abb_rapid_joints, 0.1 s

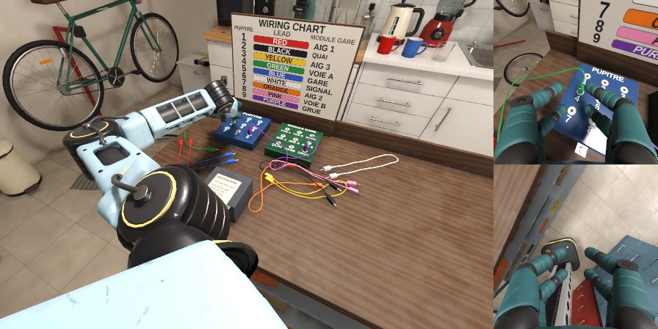R joints 116 72 -100 119 -75 99 -29, 395 -285 196, 0 0 -100, -23 -97 0, 25, tips 19 -20 131, 19 20 131, -19 20 131, -19 -20 131. L joints 112 121 -112 98 -140 55 -34, 315 768 104, 34 68 -65, 89 -45 1, 30, tips 19 21 131, 19 -26 131, -19 -21 131, -19 21 131. Torso joints 676. Base. Head 66 44. Camera 84 76 531, 29 66 -69, 92 -40 0
T_ROB_R: MoveAbsJ [116.2,71.7,-99.7,118.9,-75.5,99.3,-29.2], vmax, fine, tool0;
T_ROB_R: g_MoveTo 24.6;
T_ROB_R: Set_thumb [18.5,-20.4,130.9];
T_ROB_R: Set_index [18.6,20.3,130.7];
T_ROB_R: Set_middle [-18.6,20.4,130.9];
T_ROB_R: Set_ring [-18.6,-20.4,130.9];
T_ROB_L: MoveAbsJ [112.4,121.2,-112.2,98.1,-140.5,54.8,-34.2], vmax, fine, tool0;
T_ROB_L: g_MoveTo 29.9;
T_ROB_L: Set_thumb [18.7,20.5,131.5];
T_ROB_L: Set_index [18.6,-25.6,131.4];
T_ROB_L: Set_middle [-18.6,-20.8,130.9];
T_ROB_L: Set_ring [-18.6,20.7,131.1];
Set_torso [675.8];
Set_base [0.0,0.0,0.0];
Set_head [66.2,43.5];

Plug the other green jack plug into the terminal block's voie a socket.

T_ROB_R: MoveAbsJ [116.2,71.7,-99.7,118.8,-75.5,99.3,-29.2], vmax, fine, tool0;
T_ROB_R: g_MoveTo 24.5;
T_ROB_R: Set_thumb [18.5,-20.9,130.7];
T_ROB_R: Set_index [18.6,21.0,130.5];
T_ROB_R: Set_middle [-18.6,20.8,130.8];
T_ROB_R: Set_ring [-18.6,-20.9,130.8];
T_ROB_L: MoveAbsJ [114.1,115.5,-108.4,96.3,-135.6,77.7,-22.1], vmax, fine, tool0;
T_ROB_L: g_MoveTo 25.2;
T_ROB_L: Set_thumb [18.7,20.2,131.6];
T_ROB_L: Set_index [18.6,-21.0,131.4];
T_ROB_L: Set_middle [-18.6,-20.8,130.8];
T_ROB_L: Set_ring [-18.6,20.4,131.0];
Set_base [-0.1,0.0,0.0];
Set_head [66.1,43.5];
